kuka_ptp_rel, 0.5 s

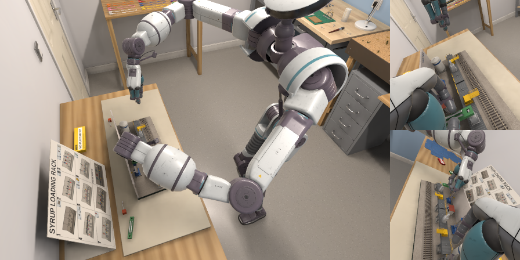R joints 102 66 -95 106 106 -51 -32, 642 -261 1083, 0 0 -100, 42 91 0, 10, tips 22 36 153, 23 80 155, 8 55 92. L joints 67 30 -50 87 83 -85 -36, 697 63 1001, -13 7 -99, -13 99 8, 2, tips 24 -42 134, 27 -73 135, 8 -55 79. Torso joints 543. Base. Camera 686 809 1958, -21 -64 -74, -95 31 -1

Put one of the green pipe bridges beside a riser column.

R: PTP_REL {A1 -0.05, A2 -0.05, A3 0.01, A4 -0.16, A5 0.10, A6 -0.01, A7 -0.14}
R: GRIP(10.3)
L: PTP_REL {A1 -0.46, A2 -0.07, A3 -0.16, A4 -0.24, A5 -0.45, A6 0.54, A7 -0.29}
L: GRIP(0.1)
L: SET_thumb({thumb_x 0.0, thumb_y -1.1, thumb_z -1.6})
L: SET_index({index_x 0.2, index_y -0.9, index_z 0.7})
